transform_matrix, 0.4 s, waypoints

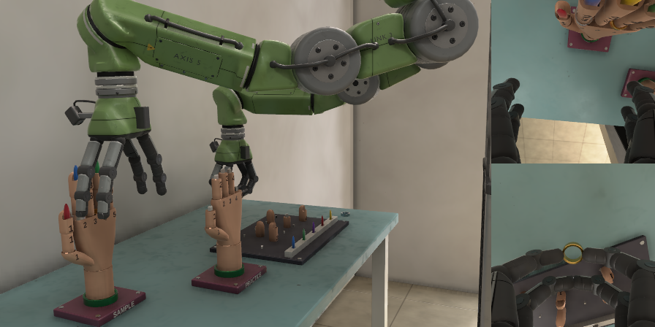R 506 -173 881, 0 -1 -100, -44 -90 0, 19, tips 18 -17 131, 18 18 130, -18 6 130, -18 -6 130. L 437 381 1011, 0 0 -100, 0 -100 0, 126, tips 18 74 147, 18 -74 147, -18 -74 147, -18 74 147. Base. Camera -38 1029 1185, 39 -91 -16, -92 -39 -3
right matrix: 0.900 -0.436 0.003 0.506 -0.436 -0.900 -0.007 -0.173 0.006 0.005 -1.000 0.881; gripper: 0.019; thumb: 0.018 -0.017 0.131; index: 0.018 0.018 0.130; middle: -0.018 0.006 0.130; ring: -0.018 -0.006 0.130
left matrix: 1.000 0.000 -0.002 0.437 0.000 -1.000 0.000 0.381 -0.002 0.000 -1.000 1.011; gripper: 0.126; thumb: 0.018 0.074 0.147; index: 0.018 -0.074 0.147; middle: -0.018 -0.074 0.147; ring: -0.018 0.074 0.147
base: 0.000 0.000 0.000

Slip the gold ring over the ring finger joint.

right matrix: 0.999 0.047 0.002 0.454 0.047 -0.999 0.000 -0.075 0.002 0.000 -1.000 0.946; gripper: 0.004; thumb: 0.018 -0.014 0.129; index: 0.018 0.013 0.128; middle: -0.018 0.002 0.128; ring: -0.018 -0.002 0.128
left matrix: 1.000 0.000 -0.001 0.437 0.000 -1.000 0.000 0.381 -0.001 0.000 -1.000 1.011
